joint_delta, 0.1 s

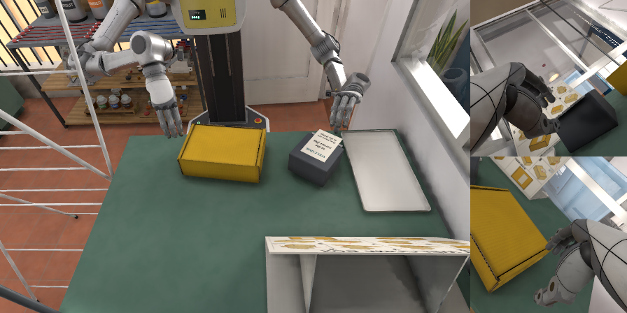R joints 55 40 -51 117 36 -83 56, 659 -69 126, 9 3 -100, 94 32 9, 75, tips 11 6 133, 25 97 135, 6 97 135, -12 97 131. L joints 2 41 -1 88 -27 27 63, 653 420 90, 83 -32 -45, -37 28 -88, 29, tips 15 -28 134, 25 -73 135, 7 -73 135, -11 -74 131. Torso joints 633. Base. Camera 1301 173 690, -66 -7 -75, -3 100 -7

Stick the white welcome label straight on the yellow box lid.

Rt500501500m500499500r500500500 L519488487486496494492499t500500500i500500500m500500500r500500500 B500500500
